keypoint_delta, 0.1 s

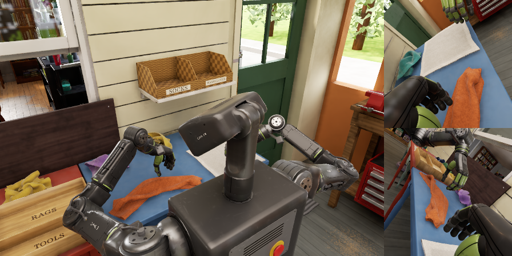R 175 634 921, -35 94 -5, -93 -35 -10, 48, tips 15 15 125, 21 78 126, 4 79 125, -12 79 121, -27 81 109. L -121 634 852, -1 100 0, -66 0 -75, 42, tips 15 -19 124, 21 -75 125, 4 -75 126, -12 -76 122, -28 -78 109. Base. Camera 1536, -1 46 89, 100 2 0

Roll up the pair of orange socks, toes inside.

R500500499496498500504501501t500500500i500500499m500501500l499500500 L525503509499500509504499491t500500500i500500501m500500499r500500500l500500500 B500500500
